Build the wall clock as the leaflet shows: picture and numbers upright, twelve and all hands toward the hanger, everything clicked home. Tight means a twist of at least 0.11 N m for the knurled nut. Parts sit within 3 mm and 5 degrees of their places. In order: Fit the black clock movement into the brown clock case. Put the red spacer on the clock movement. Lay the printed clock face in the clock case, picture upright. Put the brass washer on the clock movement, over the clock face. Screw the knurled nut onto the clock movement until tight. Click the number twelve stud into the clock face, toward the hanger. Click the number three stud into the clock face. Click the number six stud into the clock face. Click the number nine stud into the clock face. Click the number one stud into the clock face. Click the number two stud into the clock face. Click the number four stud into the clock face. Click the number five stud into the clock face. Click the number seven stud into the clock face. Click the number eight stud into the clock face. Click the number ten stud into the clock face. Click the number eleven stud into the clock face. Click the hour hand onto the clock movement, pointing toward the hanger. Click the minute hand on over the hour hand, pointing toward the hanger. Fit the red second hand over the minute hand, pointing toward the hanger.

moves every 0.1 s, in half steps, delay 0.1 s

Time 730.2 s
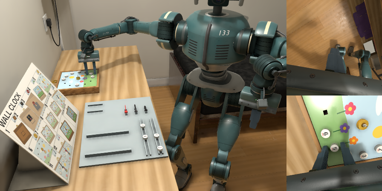C531 R421664579499600502401500486031e478611626 L588639425501600501416500555000e660594441

R515450475
R528446452e487498491
R547456421e475500480
R562472399e465496470
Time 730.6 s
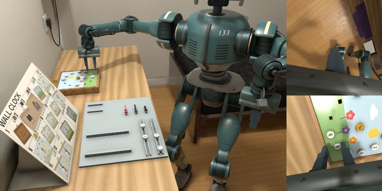C531 R425654572499600502401499486031e476610624 L588639425501600501416500555000e660594441

R569486389e459486467
R571494386e452482458
R571500383
R573500382
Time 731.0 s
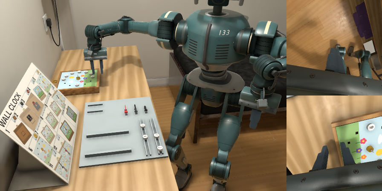C531 R439651548499600502401499486031e465606614 L588639425501600501416500555000e660594441

R573500382
R573500382
R571502383
R573502382
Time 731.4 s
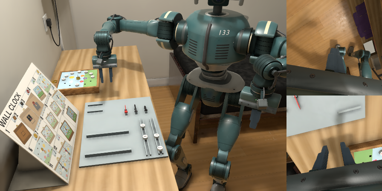C531 R454651524499600503401499486031e453598594 L588639425501600501416500555000e660594441

R573500382e463458372
R573500382
R570498382497500500500
R573500382
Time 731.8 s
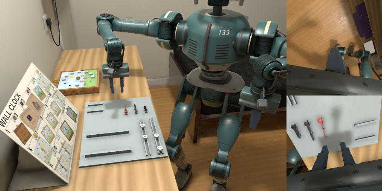C531 R469651500499600503401499486031e447591566 L588639425501600501416500555000e660594441

R573500382
R571500380
R571500380e540486370
R571500380497500497500e551488375
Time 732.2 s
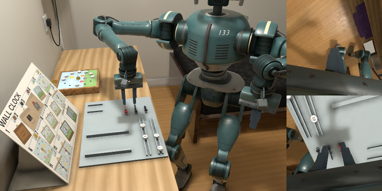C531 R484651475499600502401499486031e452587537 L588639425501600501416500555000e660594441

R571500380
R571502380
R570508382
R567518387
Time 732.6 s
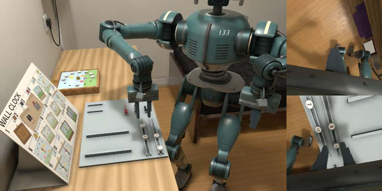C531 R499652451500600502401500486031e467588513 L588639425501600501416500555000e660594441

R556532405
R541546426
R523548455
R508542480
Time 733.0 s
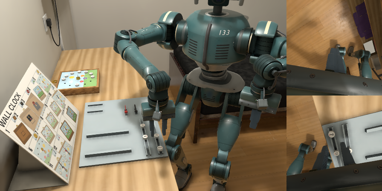C531 R510659433500600502401500486031e481594500 L588639425501600501416500555000e660594441

R498524493
hold
hold
hold
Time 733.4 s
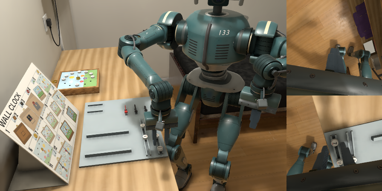C531 R511663432500600501401500486031e482596499 L588639425501600501416500555000e660594441

hold
hold
R497500500
hold
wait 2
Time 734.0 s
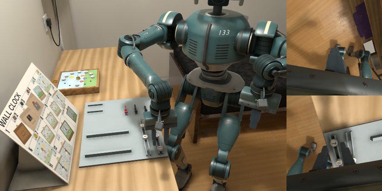C531 R510663432500600501401500486031e482596499 L588639425501600501416500555000e660594441

R501514499
R501528499
R500532500
R499526499
R500516500
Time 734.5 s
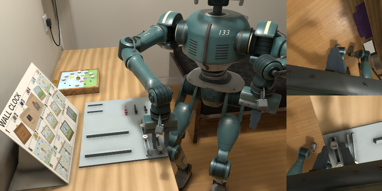C531 R510668431500600501401500486031e482599499 L588639425501600501416500555000e660594441

hold
hold
hold
R500500500500500500469
hold
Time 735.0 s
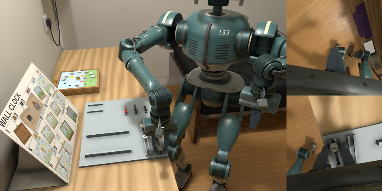C531 R510669431500600501401500486031e482599499 L588639425501600501416500555000e660594441

hold
hold
hold
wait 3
R500484500
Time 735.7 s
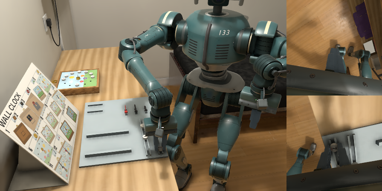C531 R510670431500600501401500486018e482599499 L588639425501600501416500555000e660594441

R499464501
R491442513
R480430530
R458432559
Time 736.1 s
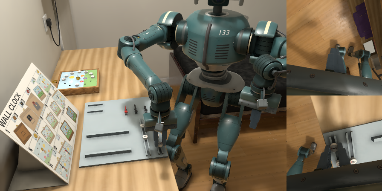C531 R509661433500600501401500485018e478593502 L588639425501600501416500555000e660594441

R441448587
R428470603e414470595
R424486610
R423498614
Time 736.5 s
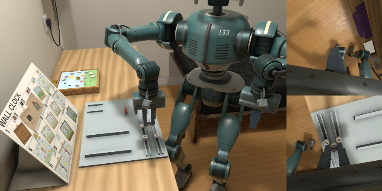C531 R497651451500600500401500486018e461587521 L588639425501600501416500555000e660594441

R423502614
R422502613
R422502613
R423502611
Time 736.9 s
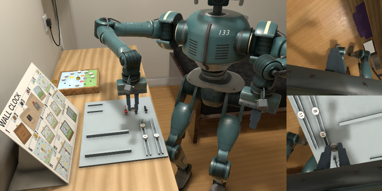C531 R481651475500600500401500486018e449588546 L588639425501600501416500555000e660594441

R423502611
R422502613e494514629
R423502614
R423502614503500500500
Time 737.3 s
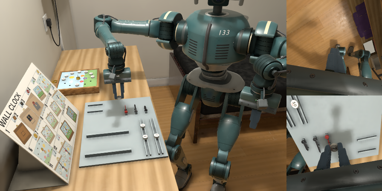C531 R467651495500600500401500486018e447591567 L588639425501600501416500555000e660594441

R422502613
R422502613
R422502613
R422502613
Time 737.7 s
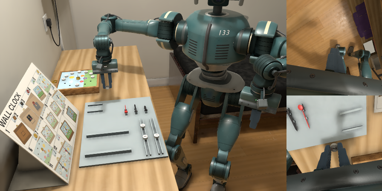C531 R449651522500600501401501486018e455600598 L588639425501600501416500555000e660594441

R422502613
R423504611e547532566
R426510609
R434520594
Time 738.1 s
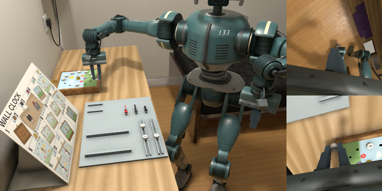C531 R433651545501600501401501486018e465606613 L588639425501600501416500555000e661594441

R446528575
R466534548
R484534523501500501500
R495522506
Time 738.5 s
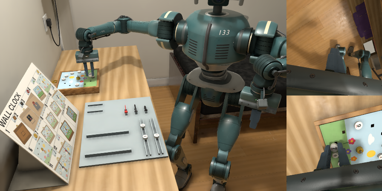C531 R424658559501600502401501486018e468607618 L588639425501600501416500555000e661594441

hold
R500500500
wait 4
R503500500
hold
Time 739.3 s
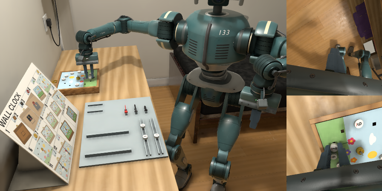C531 R423659559500600502401500486018e469607618 L588639425501600501416500555000e660594441

hold
hold
R499508501
R499516501e503506503
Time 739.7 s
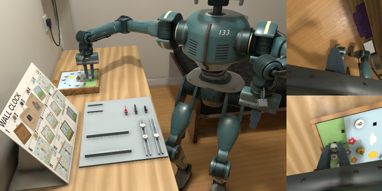C531 R424660559500600502401500486018e469607618 L588639425501600501416500555000e660594441

R499518501e503506503
R499514499499500501500e503504503
R500510500e501500501
R500506500e501502501
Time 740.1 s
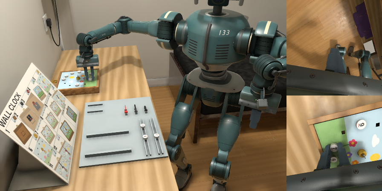C531 R423663559500600502401500485018e469608618 L588639425501600501416500555000e660594441

R500504500
hold
hold
hold
R500506500
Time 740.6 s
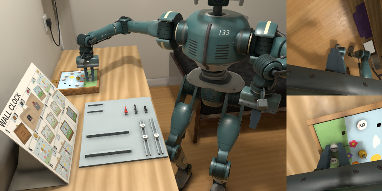C531 R423663559500600502401500485018e469608618 L588639425501600501416500555000e660594441

R500512500
R500516500
R500520500
hold
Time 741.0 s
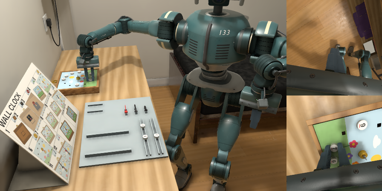C531 R423664559499600501401499486018e469608618 L588639425500600501416500555000e660594441

hold
R499512501
R499504501
R500500500
R500498500
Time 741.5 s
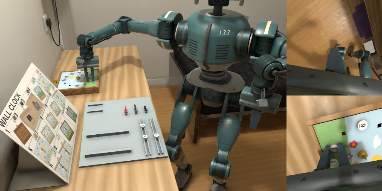C531 R423664559500600501401500485018e469608618 L588639425501600501416500555000e660594441

hold
hold
R500498500500500500513
hold
hold
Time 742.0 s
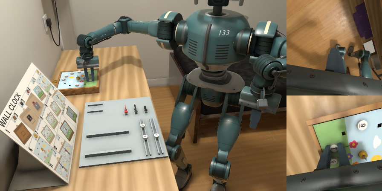C531 R423664559499600501401500486024e469608618 L588639425501600501416500555000e660594441

hold
hold
hold
R500482500
R504464496
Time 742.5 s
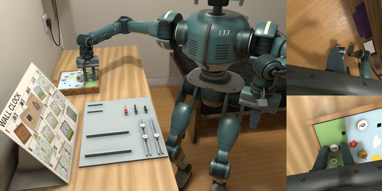C531 R423664559500600502401500486031e469608618 L588639425501600501416500555000e660594441

R518450475
R534448449
R553458418e468492464
R567474396
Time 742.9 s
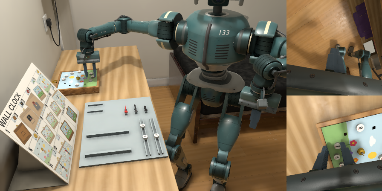C531 R428653552499600501401500486031e465606614 L588639425501600501416500555000e660594441

R574488386
R578496384
R578500384
R577500383
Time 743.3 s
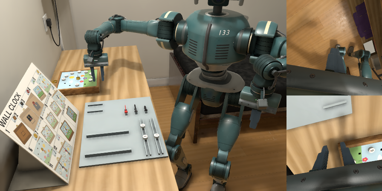C531 R444651528499600502401499486031e455600599 L588639425501600501416500555000e660594441

R577500383
R577500383e468462379
R577500383e479458371
R577498383
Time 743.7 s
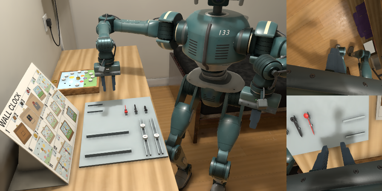C531 R460651504499600502401500485031e447592573 L588639425501600501416500555000e660594441

R577500383
R577500380
R575500382
R577500383
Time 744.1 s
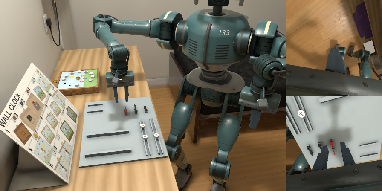C531 R476651479499600502401500486031e450588544 L588639425501600501416500555000e660594441

R576508384e550494377
R573516387e558504382
R562532402e555514406
R547544423e547522429
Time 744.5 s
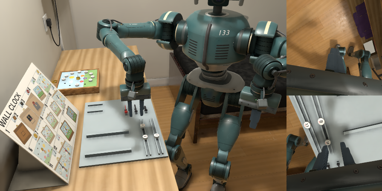C531 R492653456499600502401500485031e462588519 L588639425501600501416500555000e660594441

R524548454497500500500
R508542480
R500526494
R499510499
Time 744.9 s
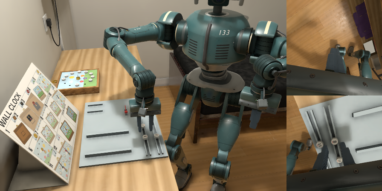C531 R497663448499600501401500485031e466593513 L588639425501600501416500555000e660594441

hold
R497500500
hold
hold
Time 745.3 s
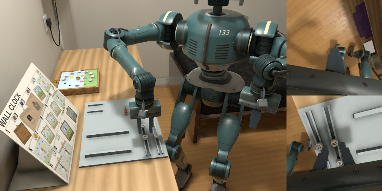C531 R497663448499600501401500485031e466593513 L588639425501600501416500555000e660594441

hold
R497500500
hold
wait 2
R500514500
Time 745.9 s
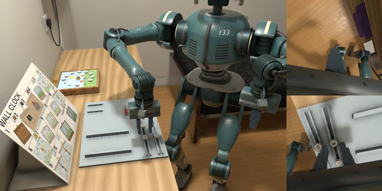C531 R496663448499600501401500486031e466593514 L588639425501600501416500555000e660594441

R500528500
R501532499501500499500
R501526499
R500514500
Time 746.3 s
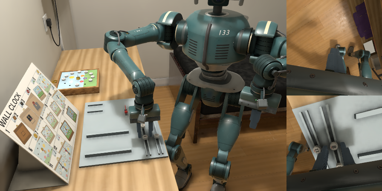C531 R497669447500600501401500486031e466596513 L588639425501600501416500555000e660594441

hold
R500500500
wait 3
R501500501
R503500500
hold
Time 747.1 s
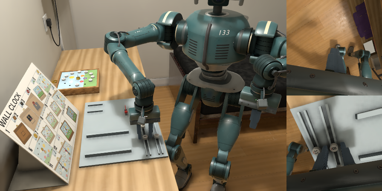C531 R497669448500600501401500485031e466596513 L588639425501600501416500555000e660594441

hold
hold
R500500500500500500469
hold
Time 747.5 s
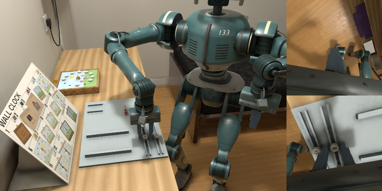C531 R497669447500600501401500486025e466596513 L588639425501600501416500555000e660594441

hold
hold
hold
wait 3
R500484500
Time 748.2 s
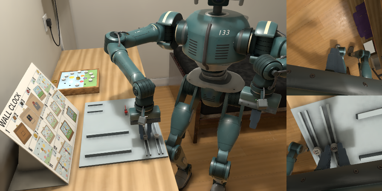C531 R497669447500600501401500486018e466596513 L588639425501600501416500555000e660594441

R497464503
R489440514
R476428532
R452434562
